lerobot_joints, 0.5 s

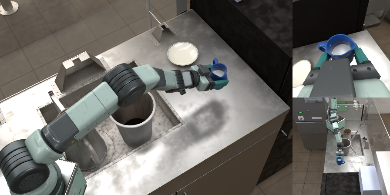R joints 43 70 13 75 29 -34 -31, 604 -515 144, 58 -69 -43, -77 -64 -1, 72. Camera -336 -557 1385, 52 20 -83, 25 -97 -8
{"j1.pos": 42.8, "j2.pos": 69.7, "j3.pos": 13.3, "j4.pos": 74.6, "j5.pos": 29.0, "j6.pos": -34.2, "j7.pos": -30.8, "grip.pos": 77}

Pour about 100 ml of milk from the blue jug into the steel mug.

{"j1.pos": 31.2, "j2.pos": 59.9, "j3.pos": 11.0, "j4.pos": 86.3, "j5.pos": 64.3, "j6.pos": -52.3, "j7.pos": -38.8, "grip.pos": 55}
